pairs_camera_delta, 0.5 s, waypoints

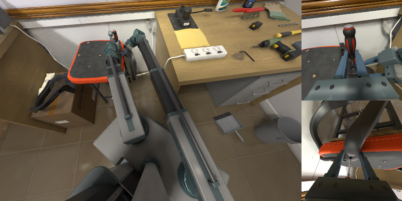R -234 -422 907, -63 15 76, -27 87 -40, 47. L -270 -473 828, -4 -68 74, 100 -4 2, 20. Camera 1211, 0 -45 -89

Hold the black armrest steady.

R: position x=+1 y=-1 z=+1 rotation rx=+0.0 ry=+0.2 rz=+1.1 grip=-9 | L: position x=-1 y=+0 z=+1 rotation rx=-0.1 ry=+14.7 rz=+30.3 grip=-20
